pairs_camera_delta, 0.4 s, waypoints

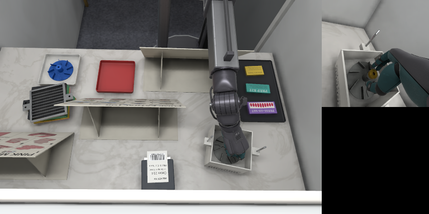R 265 148 812, -3 40 92, 55 77 -32, 41, tips 15 20 122, 23 75 123, 6 76 123, -8 31 78, -18 32 70. Base. Camera 902, 3 -40 -92

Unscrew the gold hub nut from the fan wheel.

position x=+3 y=+30 z=-14 rotation rx=-1.8 ry=+1.2 rz=+0.7 grip=-1 thumb thumb_x=+0 thumb_y=+0 thumb_z=+0 index index_x=+0 index_y=+0 index_z=+0 middle middle_x=+0 middle_y=+1 middle_z=+0 ring ring_x=+0 ring_y=+0 ring_z=+0 little little_x=+0 little_y=+0 little_z=+1 | base forward=+0 left=+0 turn_left=+0.0
